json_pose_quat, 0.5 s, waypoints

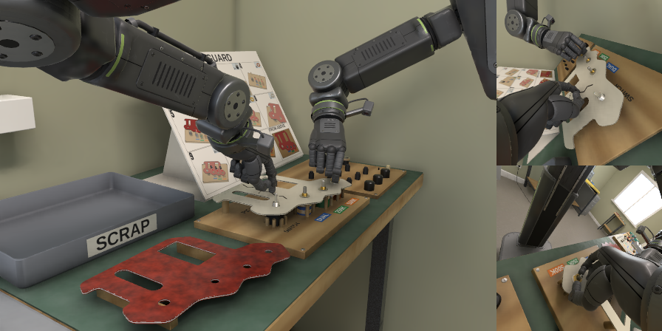R 463 -122 30, -5 5 -100, -72 69 7, 6, tips 14 26 90, 15 52 90, 6 36 58, -8 33 52, -18 33 47. L 473 59 35, 14 0 -99, -38 92 -5, 0, tips 27 -66 80, 24 -93 102, 5 -33 54, -8 -32 50, -19 -32 46. Base. Camera -68 461 273, 78 -57 -26, -59 -81 1
{"right": {"position": [0.463, -0.122, 0.030], "rotation": [0.014, 0.390, -0.920, -0.031], "gripper": 0.006, "thumb": [0.014, 0.026, 0.090], "index": [0.015, 0.052, 0.090], "middle": [0.006, 0.036, 0.058], "ring": [-0.008, 0.033, 0.052], "little": [-0.018, 0.033, 0.047]}, "left": {"position": [0.473, 0.059, 0.035], "rotation": [0.070, -0.195, 0.978, -0.014], "gripper": 0.000, "thumb": [0.027, -0.066, 0.080], "index": [0.024, -0.093, 0.102], "middle": [0.005, -0.033, 0.054], "ring": [-0.008, -0.032, 0.050], "little": [-0.019, -0.032, 0.046]}, "base": [0.000, 0.000, 0.000]}

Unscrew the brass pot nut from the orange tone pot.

{"right": {"position": [0.466, -0.124, 0.030], "rotation": [-0.001, -0.055, -0.998, -0.036], "gripper": 0.003, "thumb": [0.014, 0.030, 0.089], "index": [0.015, 0.051, 0.090], "middle": [0.006, 0.036, 0.062], "ring": [-0.008, 0.034, 0.055], "little": [-0.018, 0.033, 0.050]}, "left": {"position": [0.473, 0.062, 0.024], "rotation": [0.069, -0.193, 0.979, 0.013], "index": [0.024, -0.072, 0.106], "ring": [-0.008, -0.032, 0.049], "little": [-0.018, -0.032, 0.046]}}
